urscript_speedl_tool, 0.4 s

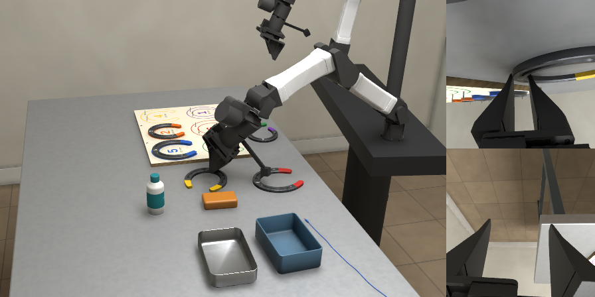R 212 673 2220, -38 92 -4, 10 0 -100, 75. L -7 765 1433, -66 70 26, -36 0 -93, 19. Camera 778, 1 44 90, 100 -2 0

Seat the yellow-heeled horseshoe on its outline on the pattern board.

speedl(in_tool([0.000, 0.000, 0.000, 0.00, 0.00, 0.00]), a=5) # right
rq_move(0) # right
speedl(in_tool([-0.011, -0.041, -0.055, -0.03, 0.07, -0.13]), a=5) # left
rq_move(225) # left
